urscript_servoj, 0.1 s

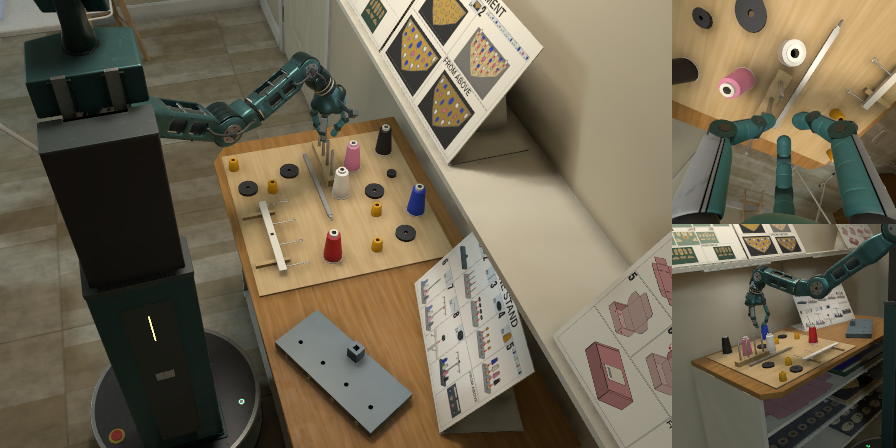R joints 69 50 61 -14 -76 -159, 272 -569 181, -1 3 -100, 2 100 3, 24, tips 0 -21 152, 18 10 153, -18 10 153. Torso joints 709. Base. Camera -1142 -76 1440, 63 -24 -74, -32 -95 4
servoj([1.2019, 0.8727, 1.0727, -0.2506, -1.3216, -2.7709])
rq_move(213)
set_thumb([0.000, -0.021, 0.152])
set_index([0.018, 0.010, 0.153])
set_middle([-0.018, 0.010, 0.153])
set_torso([0.709])
set_base([0.000, 0.000, 0.0000])

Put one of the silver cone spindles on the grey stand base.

servoj([1.2433, 0.8617, 1.0228, -0.2081, -1.2185, -2.8294])
